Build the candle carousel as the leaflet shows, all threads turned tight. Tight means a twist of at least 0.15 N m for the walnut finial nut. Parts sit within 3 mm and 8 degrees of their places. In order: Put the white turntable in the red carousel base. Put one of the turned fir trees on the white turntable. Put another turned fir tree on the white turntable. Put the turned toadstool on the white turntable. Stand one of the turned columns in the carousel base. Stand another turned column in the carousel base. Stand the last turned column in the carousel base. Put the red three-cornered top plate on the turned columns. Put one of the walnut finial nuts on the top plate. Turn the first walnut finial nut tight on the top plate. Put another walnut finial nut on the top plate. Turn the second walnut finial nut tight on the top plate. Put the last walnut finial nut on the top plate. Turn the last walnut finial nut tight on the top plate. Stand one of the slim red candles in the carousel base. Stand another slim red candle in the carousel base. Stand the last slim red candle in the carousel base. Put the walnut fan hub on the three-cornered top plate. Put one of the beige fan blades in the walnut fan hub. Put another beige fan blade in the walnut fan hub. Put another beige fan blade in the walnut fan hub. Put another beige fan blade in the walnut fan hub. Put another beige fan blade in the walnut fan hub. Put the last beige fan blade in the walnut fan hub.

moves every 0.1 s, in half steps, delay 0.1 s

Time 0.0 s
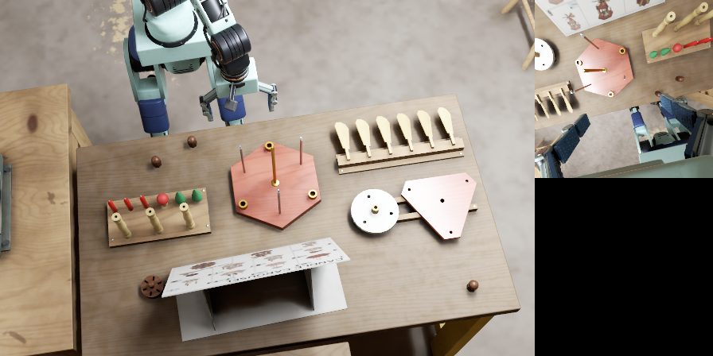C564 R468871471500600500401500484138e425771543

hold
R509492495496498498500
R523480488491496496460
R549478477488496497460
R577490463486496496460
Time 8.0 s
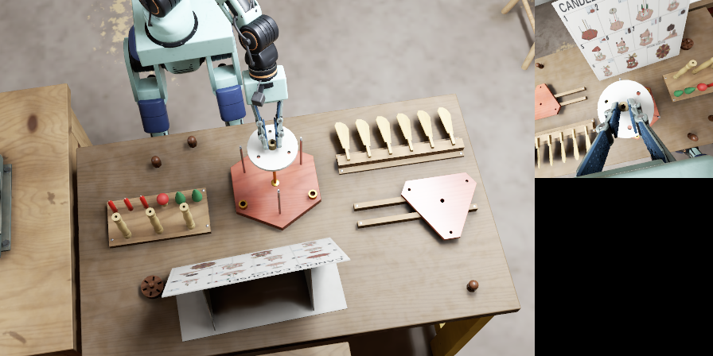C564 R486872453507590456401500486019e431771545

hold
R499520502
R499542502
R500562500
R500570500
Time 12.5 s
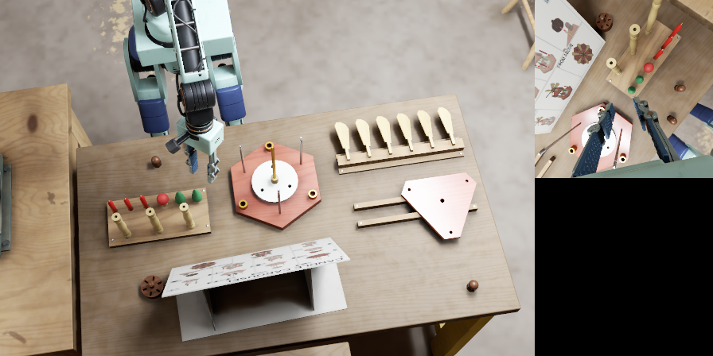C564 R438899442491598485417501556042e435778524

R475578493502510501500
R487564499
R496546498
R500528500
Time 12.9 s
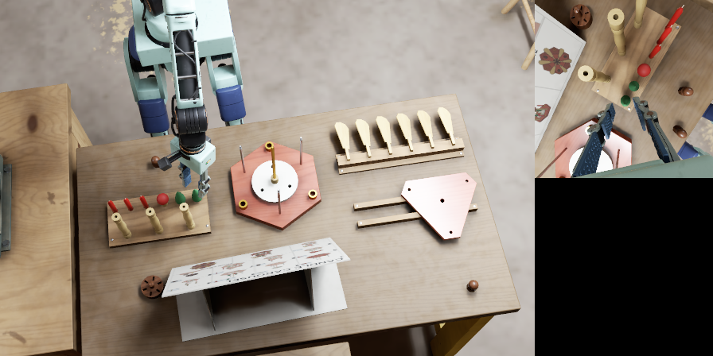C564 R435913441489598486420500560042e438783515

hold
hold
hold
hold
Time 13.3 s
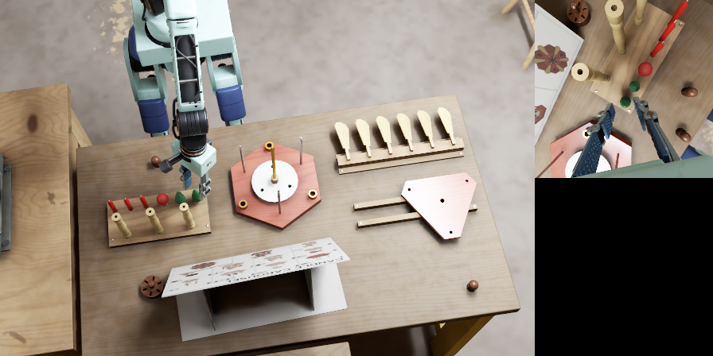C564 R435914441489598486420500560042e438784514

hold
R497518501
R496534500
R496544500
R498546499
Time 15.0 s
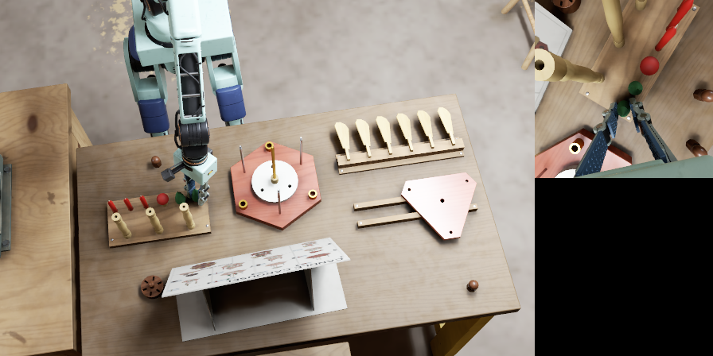C564 R434927441489598486420500559025e440789507

hold
R500476500500502500500
R502450501500504500500
R512422503501510498500
R525406502503514499500
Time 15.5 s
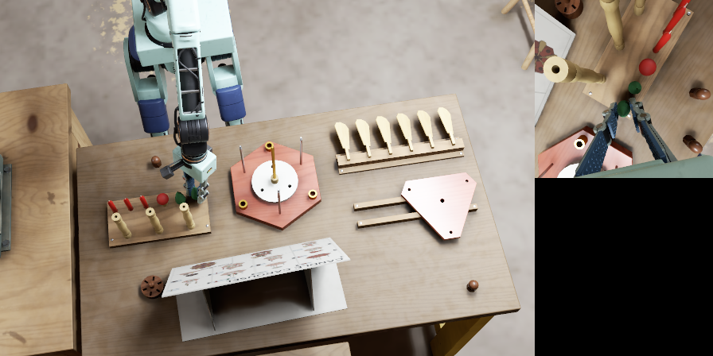C564 R434919442489598486421500561025e439785513

R549398503502518501500
R569402506502518501500
R582412507502518501500
R591420506502518501500
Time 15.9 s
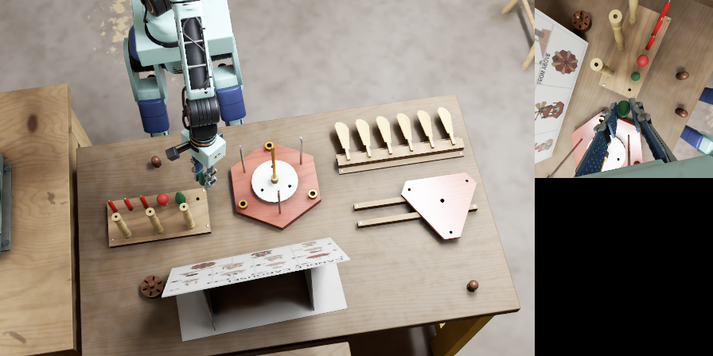C564 R444900442489599487428501570025e440780522

R595422506502518501500
R596420508502518501500
R595422508500518500500
R597422507501518498500e536512507
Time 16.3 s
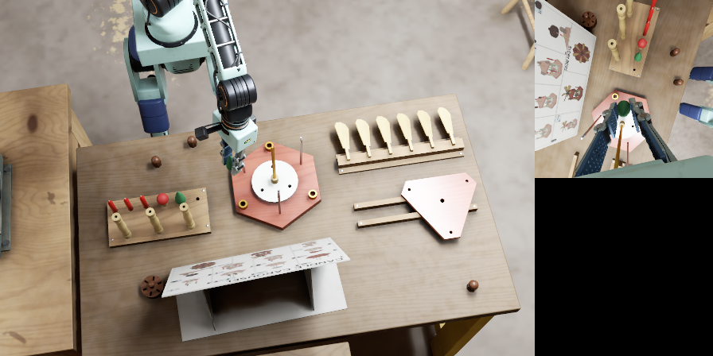C564 R466880444487599490440500580025e445780529

R599422507503518499500
R597430507502518501500
R593466507500522500500
R586510506500526500500
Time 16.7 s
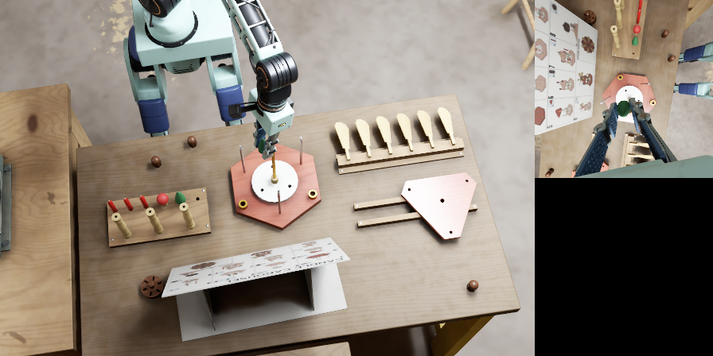C564 R487864446486599492451500587025e455784527

R557566505500526500500
R522608500500522500500
R501624498500518500500
R500624500498516499500
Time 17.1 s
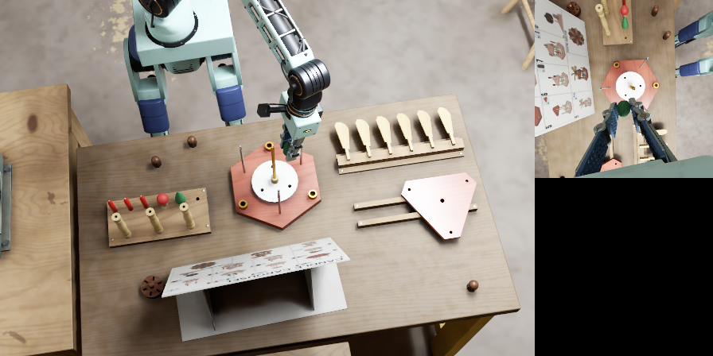C564 R497877447484598495466500594025e462790524

R502620501498516499500
R500612500498516499500
R498596499500514500500
R499580502500512500500
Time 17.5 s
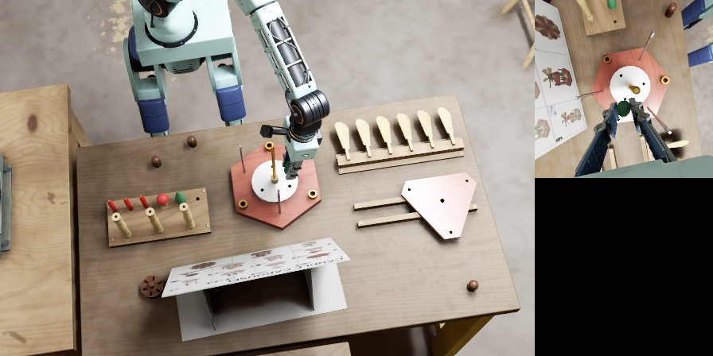C564 R497906447483598497480500598025e471800518

R500558500498508499500
R500538500498504499500
R500520500
hold
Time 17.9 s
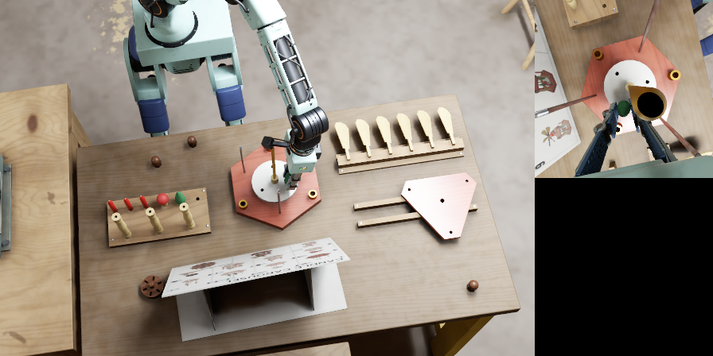C564 R497917447483598497485500599025e473804517

hold
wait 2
R499502502
R499504502
R502508501499500497500
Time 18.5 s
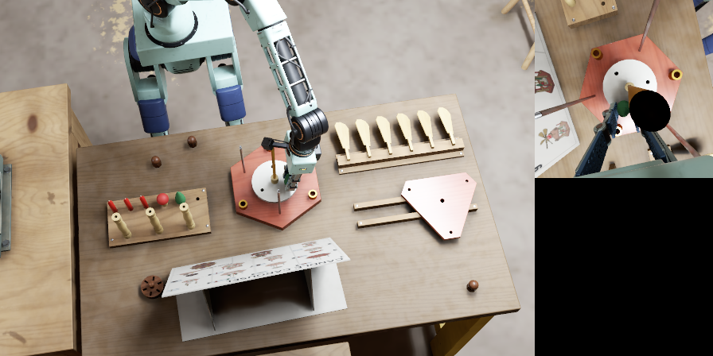C564 R497918447483598497485500599025e473804517

R502510501
R500510500500500500500
R500510500
R500510500
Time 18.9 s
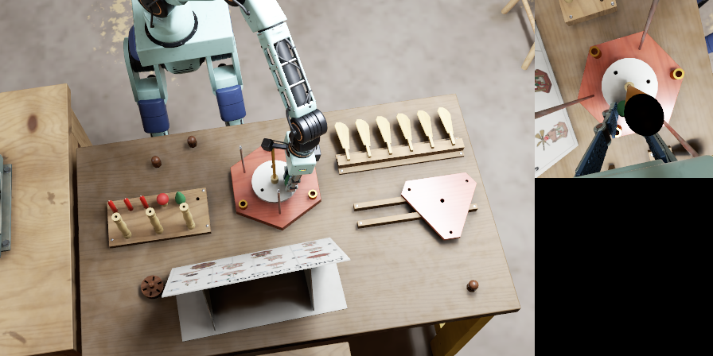C564 R497920447483599497485501599025e473804516

R500508500
R500506500
R500504500
hold
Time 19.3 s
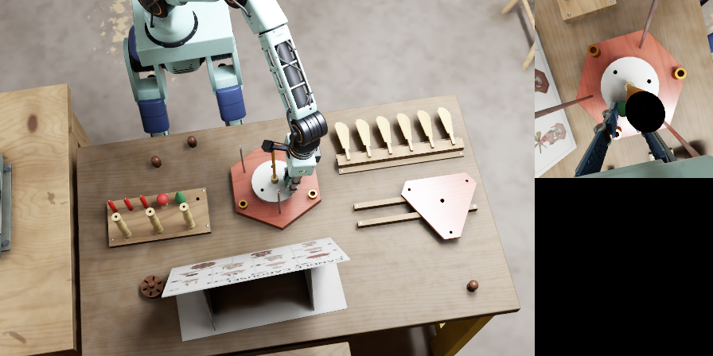C564 R497922447483599497485501599025e474805516

hold
hold
R500500500500500500512
hold
hold
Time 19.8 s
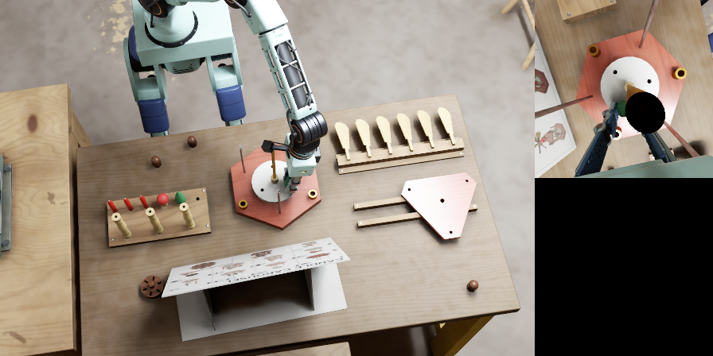C564 R497922447483599497485501599032e474805516

hold
hold
hold
R500486500
R500464500
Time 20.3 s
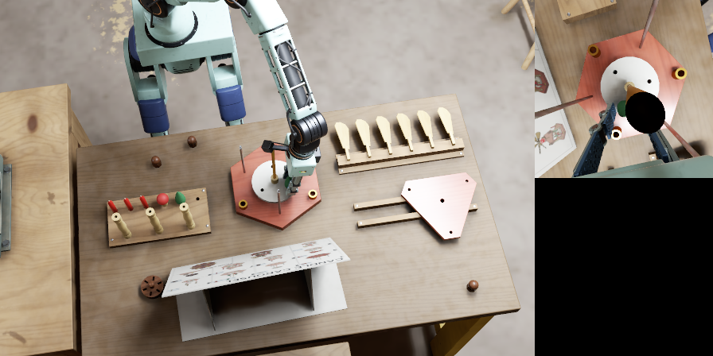C564 R497921447483599497485501599037e474805516

R500436500
R500408500
R500390500
R500382500
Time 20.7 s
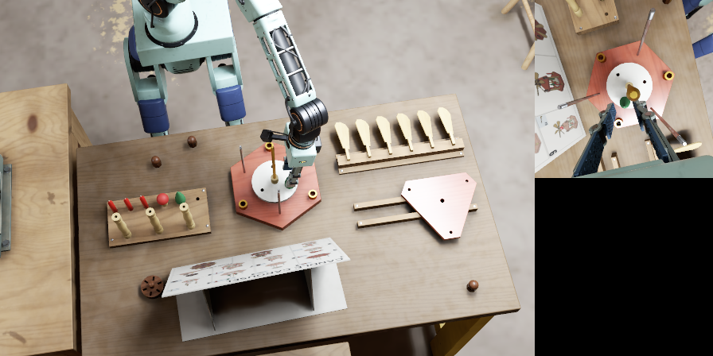C564 R497902447484599496485501599037e469797520

R500380500
R500378500
R494378499
R483390499
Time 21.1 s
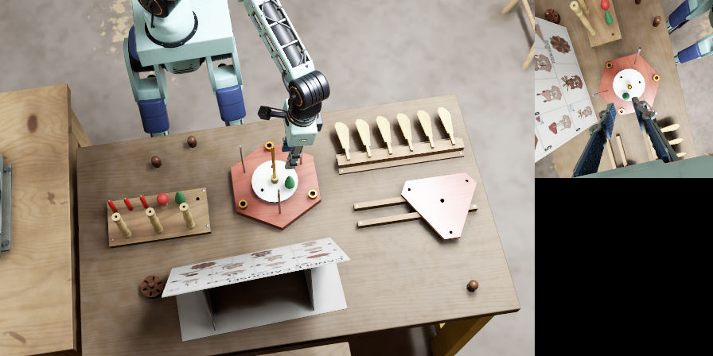C564 R497879447484599496485501599037e464792524

R471416496503486499500
R460460496506458496500
R450502496509438495504
R440526494509430495500
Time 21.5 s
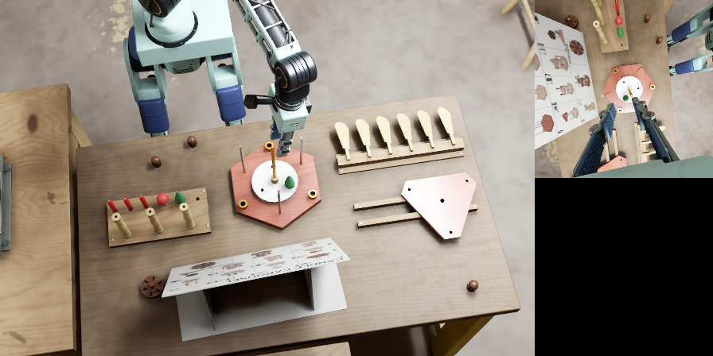C564 R490865447486599496465499594037e457786526

R435538494507430494500
R431544493507428494500
R429546494505428493500
R431546494503428493500
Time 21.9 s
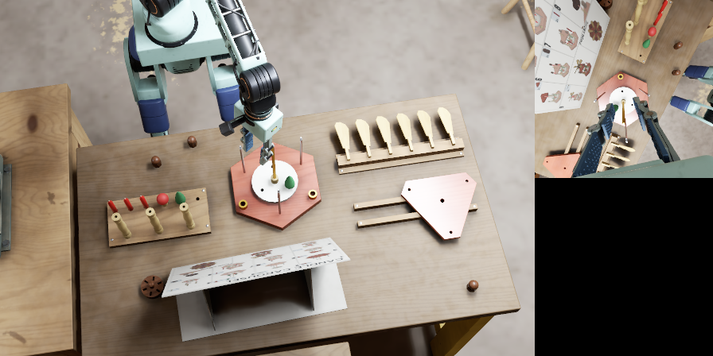C564 R473874445494600496418497558041e444780526

R429546494502428494500
R430546492500428496500
R431546493500428496500
R431546494498428495500
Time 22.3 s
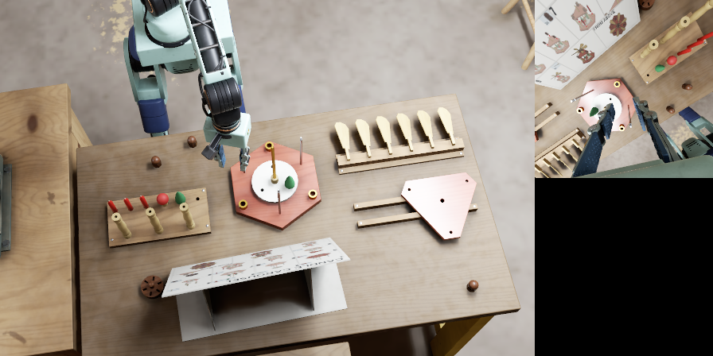C564 R460883443499600495401500514041e437779525

R429546494498428495500
R431546494496428494500
R431546494495428496500
R431544494493430495500
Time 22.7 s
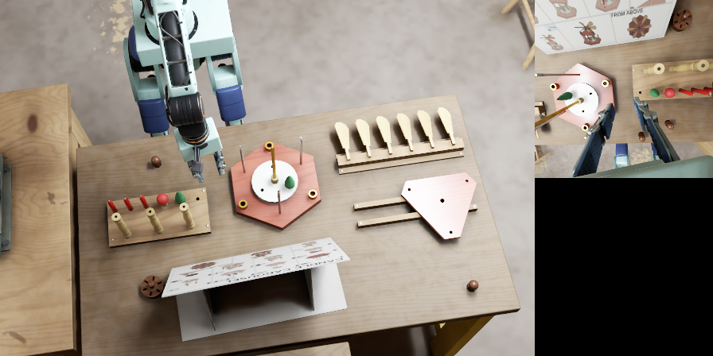C564 R443895442507600495411504454041e427779520

R429548494492430494500
R423554491491432496500
R429556494491434496500
R448550495491440496500
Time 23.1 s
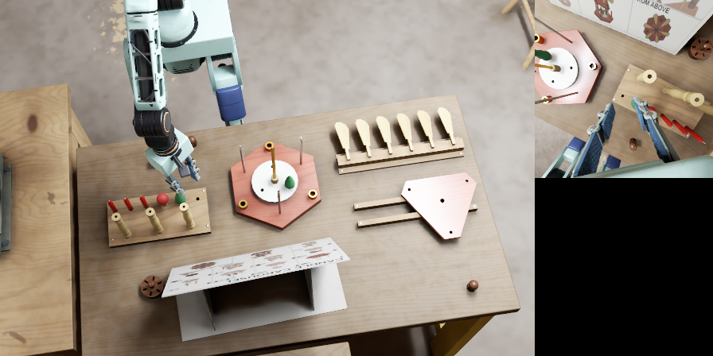C564 R427906440514599494445503417041e417781513

R466544498492454499500
R484538497496478500500
R494526498
hold
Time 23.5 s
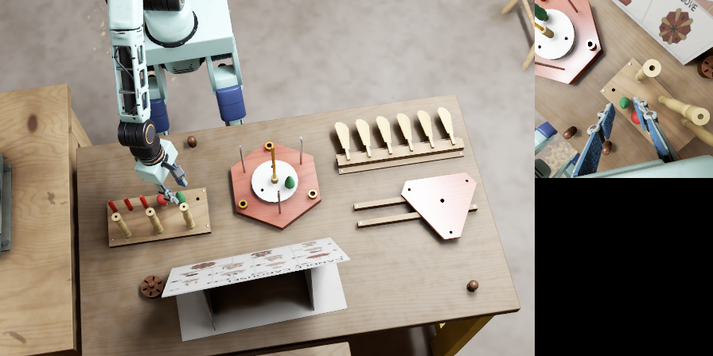C564 R422915439516599494463500407041e412785508

hold
hold
hold
hold
R499516502
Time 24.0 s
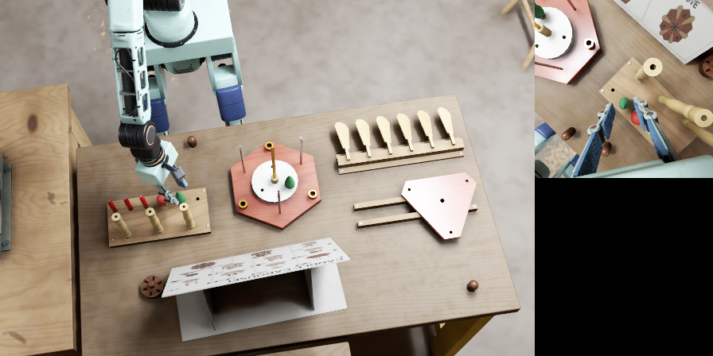C564 R422915439516599494463500407041e412785508

R498534504
R499546502
R500544500e500518474
R500538500e501516477
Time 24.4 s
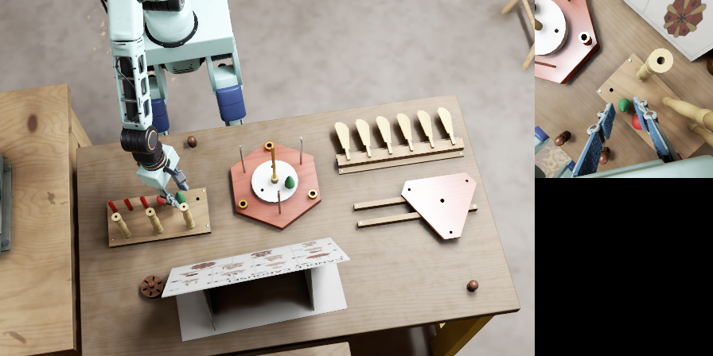C564 R422923440516599494463500407041e412788503

R500526500498500499500e499512487
R500512500
hold
hold
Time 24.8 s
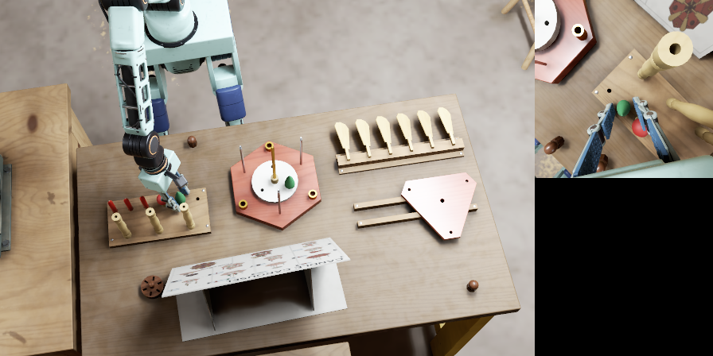C564 R422927440516598493463500407041e412790501

R500500500500500500460
R500500500500500500460
R500500500500500500460
hold
hold
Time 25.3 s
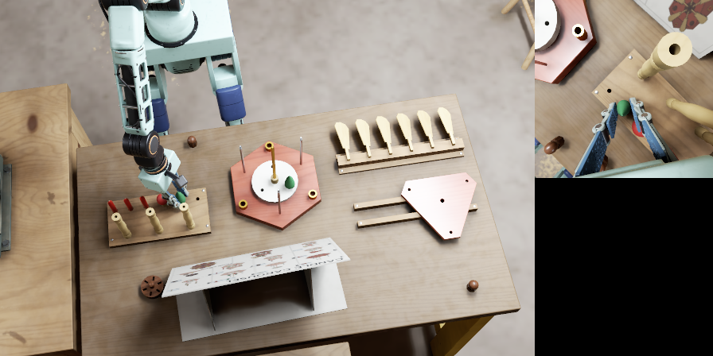C564 R422927440516598493463500407027e412790501

hold
hold
hold
R502480501500496500500
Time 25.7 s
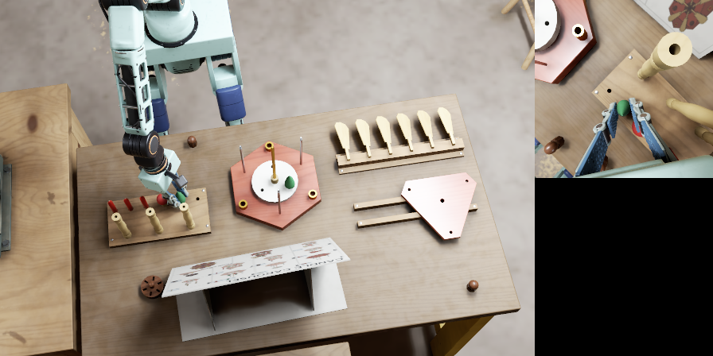C564 R422927440516598493463500407026e412790501

R508458501500490500500
R538450503502480501500
R574454505501472503500
R599466507501472503500
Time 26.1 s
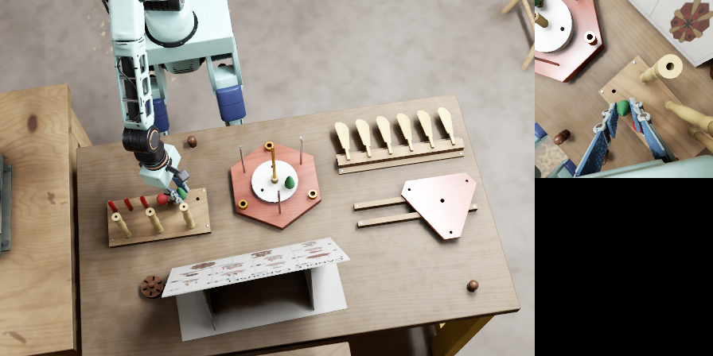C564 R427918440517599495473500404026e415786506

R611476510500476500500
R616486508501478498500
R616490508501482498500
R613496509500482500500
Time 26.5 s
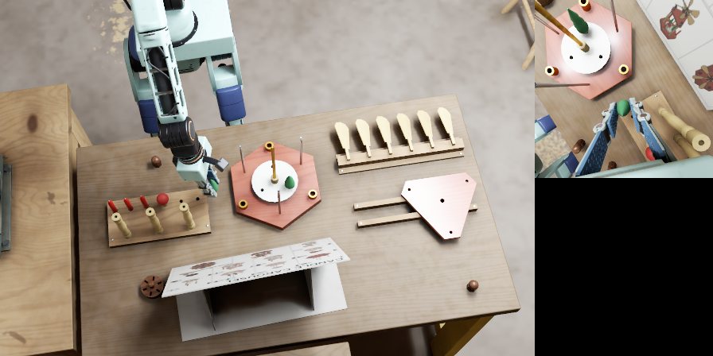C564 R452913442516599499491500400026e424786507

R603500507498480499500
R589506505499478497500
R569512506501478498500
R542518503501482498500
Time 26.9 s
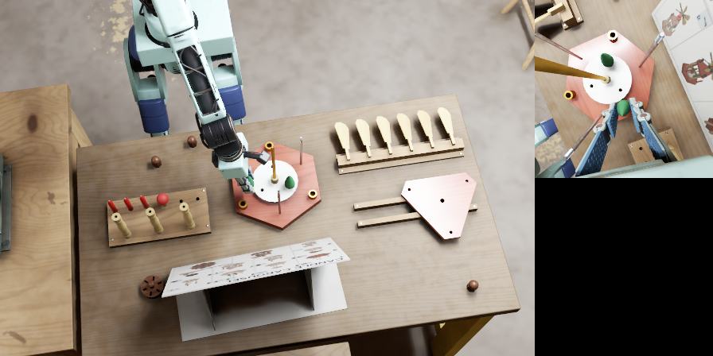C564 R473914444516599501506500400026e432789504

R521522502499486497500
R506514501499492497500
hold
hold
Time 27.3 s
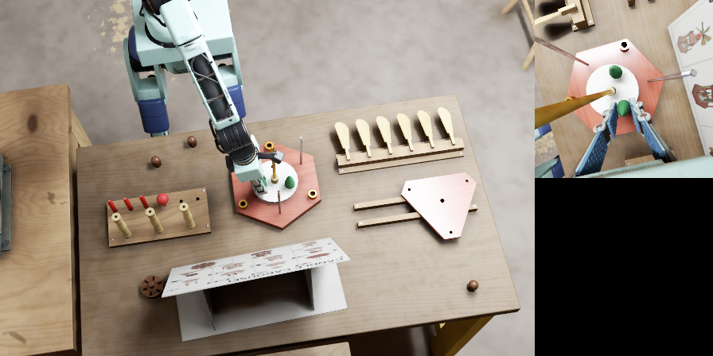C564 R477918445517598502515500401026e433791502

R500500500
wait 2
R500502500
R498506499
R498510499
R498510499
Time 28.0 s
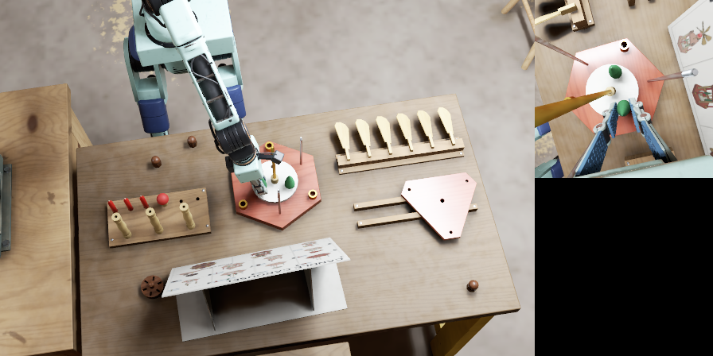C564 R477918444517598502515500401026e433792501

R500510500
R500510500
R500512500
R500512500
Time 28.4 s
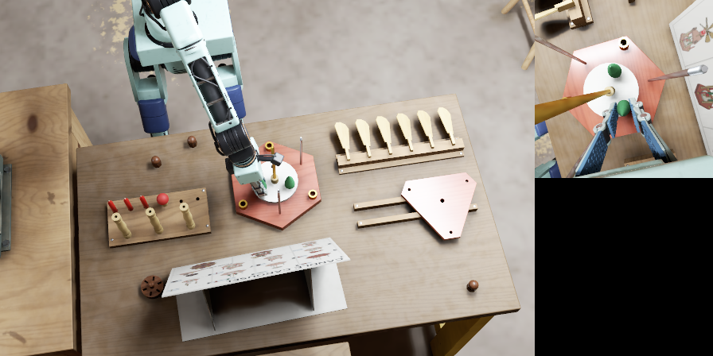C564 R477920444517598502515500401026e433793500

R500508500
hold
hold
R500500500502500501513
